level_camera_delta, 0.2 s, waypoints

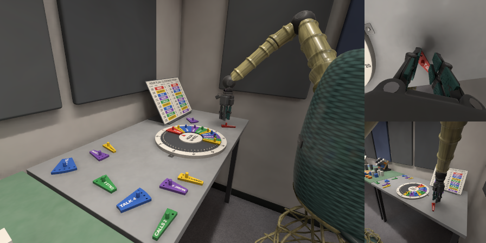R 306 362 1162, 0 100 -1, 82 1 57, 28. Camera 417, 2 33 94, 100 -5 0

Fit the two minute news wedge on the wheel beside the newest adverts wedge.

R503509494500500500500
